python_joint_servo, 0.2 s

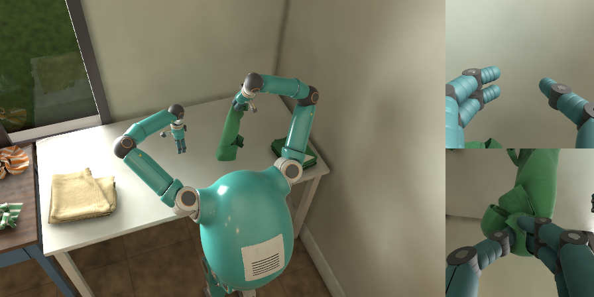R joints 160 66 -67 104 -61 112 162, 365 -121 475, 44 -2 -90, -13 99 -8, 0, tips 0 -8 146, 12 5 146, -12 5 147. L joints 137 67 -95 108 -66 84 66, 467 143 194, 0 1 -100, 100 1 0, 42, tips 0 30 146, 12 -29 147, -12 -29 147. Torso joints 400. Base. Camera -726 443 1608, 59 -27 -76, -37 -93 4
right.servo_j([2.798, 1.156, -1.170, 1.823, -1.066, 1.961, 2.820])
right.gripper.move(0.000)
right.move_thumb(0.000, -0.008, 0.146)
right.move_index(0.012, 0.005, 0.146)
right.move_middle(-0.012, 0.005, 0.147)
left.servo_j([2.385, 1.169, -1.657, 1.878, -1.144, 1.459, 1.154])
left.gripper.move(0.042)
left.move_thumb(0.000, 0.030, 0.146)
left.move_index(0.012, -0.029, 0.147)
left.move_middle(-0.012, -0.029, 0.147)
torso.move(0.400)
base.move(0.000, 0.000, 0.000)

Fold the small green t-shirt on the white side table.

right.servo_j([2.782, 1.164, -1.177, 1.848, -1.044, 1.944, 2.871])
right.move_thumb(0.000, 0.020, 0.128)
right.move_index(0.012, -0.017, 0.135)
right.move_middle(-0.012, -0.019, 0.134)
